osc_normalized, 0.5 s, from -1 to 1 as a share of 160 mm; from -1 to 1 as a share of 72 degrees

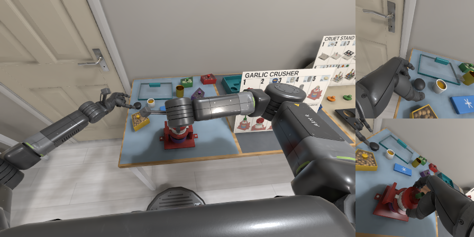R 384 -38 139, 0 -4 -100, 99 -17 1, 63, tips 14 8 124, 24 86 125, 7 86 125, -10 43 56, -22 41 51. L 593 211 69, 31 -70 -64, -91 -41 0, 52, tips 15 -1 124, 15 -92 126, 6 -44 74, -10 -40 66, -22 -39 60. Base. Head -5 53. Camera 66 -5 599, 59 -5 -81, -9 -100 0

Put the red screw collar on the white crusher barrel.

[0.004, 0.001, 0.011, -0.001, 0.001, 0.015, -0.41, -0.019, -0.166, 0.017, 0.009, 0.072, 0.003, -0.002, 0.083, 0.008, 0.000, 0.000, 0.000, 0.000, 0.000, 0.000, 0.002, 0.000, -0.002, 0.000, 0.000, 0.000, -0.08, 0.000, 0.000, 0.000, 0.000, 0.000, 0.000, 0.000, 0.000, 0.000, 0.000, 0.000, 0.000, 0.000, 0.000, 0.000, 0.000, 0.000, 0.000, 0.000, 0.000]
